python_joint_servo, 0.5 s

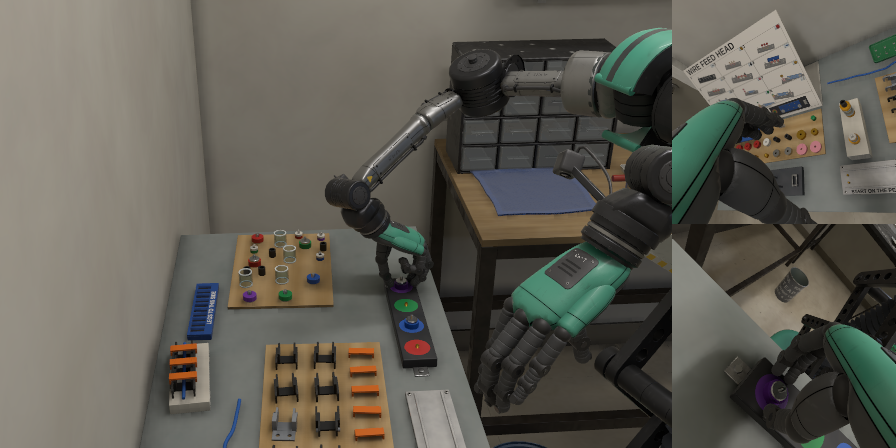R joints 76 68 -95 84 -78 101 25, 354 -413 35, -1 1 -100, -99 17 2, 29, tips 15 25 124, 24 69 125, 6 68 126, -10 40 65, -21 38 59. L joints 66 34 -32 101 42 -103 34, 565 192 321, 0 0 -100, -100 0 0, 96, tips 15 12 123, 21 -106 124, 4 -106 125, -13 -107 122, -28 -104 102. Torso joints 283. Base. Camera 1029 693 827, -39 -79 -47, -90 44 0
right.servo_j([1.333, 1.180, -1.658, 1.460, -1.360, 1.769, 0.437])
right.gripper.move(0.029)
right.move_thumb(0.015, 0.025, 0.124)
right.move_index(0.024, 0.069, 0.125)
right.move_middle(0.006, 0.068, 0.126)
right.move_ring(-0.010, 0.040, 0.065)
right.move_little(-0.021, 0.038, 0.059)
left.servo_j([1.158, 0.591, -0.562, 1.765, 0.733, -1.798, 0.590])
left.gripper.move(0.096)
left.move_thumb(0.015, 0.012, 0.123)
left.move_index(0.021, -0.106, 0.124)
left.move_middle(0.004, -0.106, 0.125)
left.move_ring(-0.013, -0.107, 0.122)
left.move_little(-0.028, -0.104, 0.102)
torso.move(0.283)
base.move(0.000, 0.000, 0.000)

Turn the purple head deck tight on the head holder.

right.servo_j([1.417, 1.209, -1.808, 1.833, -1.925, 1.802, -0.194])
right.move_index(0.024, 0.068, 0.125)
right.move_middle(0.006, 0.069, 0.126)
right.move_ring(-0.010, 0.040, 0.066)
right.move_little(-0.021, 0.039, 0.059)
